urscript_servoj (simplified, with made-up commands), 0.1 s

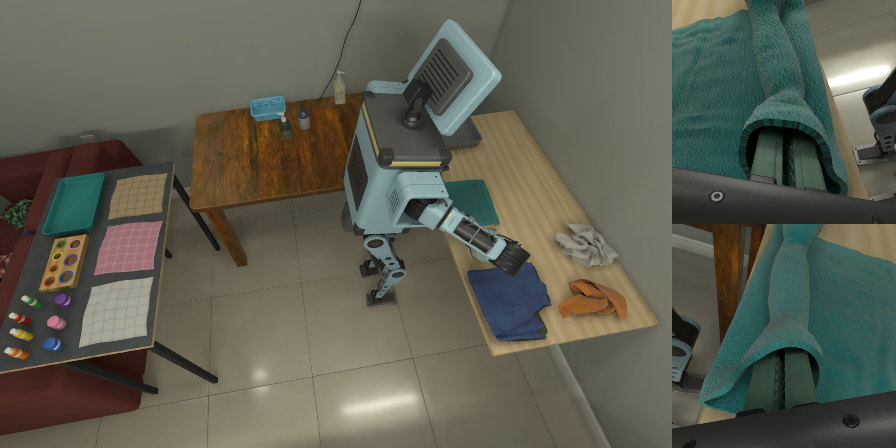R joints 89 44 -137 112 46 13 155, 292 -80 838, 0 86 -51, 87 25 42, 4. L joints 88 49 -137 112 33 15 167, 289 110 835, 1 -86 -51, -88 23 -41, 5. Torso joints 503. Base. Camera -337 -923 2207, 5 55 -83, 99 -15 -4
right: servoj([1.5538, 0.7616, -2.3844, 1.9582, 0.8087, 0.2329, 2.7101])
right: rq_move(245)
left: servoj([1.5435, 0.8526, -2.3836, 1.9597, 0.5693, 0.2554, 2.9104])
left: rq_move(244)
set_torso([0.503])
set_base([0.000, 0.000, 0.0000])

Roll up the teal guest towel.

right: servoj([1.5623, 0.7602, -2.3926, 1.9594, 0.8089, 0.2323, 2.7164])
right: rq_move(255)
left: servoj([1.5473, 0.8521, -2.3884, 1.9615, 0.5692, 0.2541, 2.9133])
left: rq_move(255)
